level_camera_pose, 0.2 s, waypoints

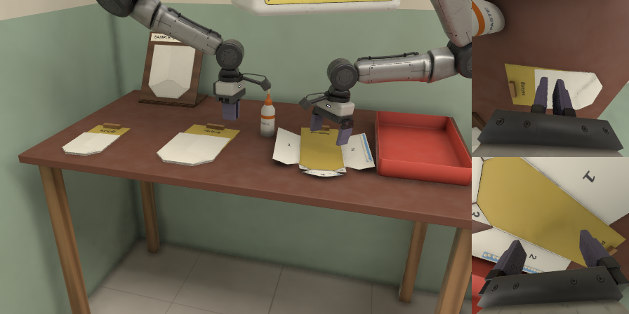R 263 462 1121, -11 99 2, -56 -7 83, 94. L -16 419 1164, 0 100 -1, -39 -1 -92, 13. Base. Camera 516, 0 43 90, 100 0 0
R566615530489599502444493583094 L496605541500600499461499408013 B500500500

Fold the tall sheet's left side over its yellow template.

R567615530485599503474493596094 L505608538500600500436500423013
